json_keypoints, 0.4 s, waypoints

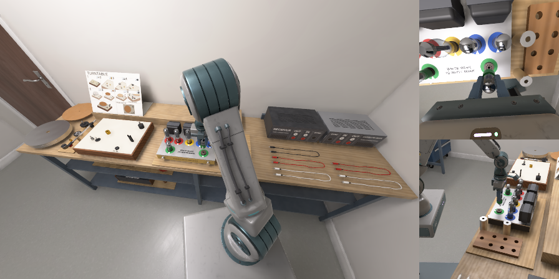R 509 86 166, 0 0 -100, -30 -95 0, 27. Base. Head -10 48. Camera 1 137 758, 66 -12 -74, -17 -99 0
{"arm": {"points": [508.8, 86.0, 286.3, 515.6, 108.2, 166.3, 501.7, 63.6, 166.3]}, "base": [0.0, 0.0, 0.000], "head": [-0.173, 0.837]}

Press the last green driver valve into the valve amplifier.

{"arm": {"points": [508.7, 85.3, 273.1, 513.9, 102.3, 153.1, 503.3, 68.3, 153.2]}}
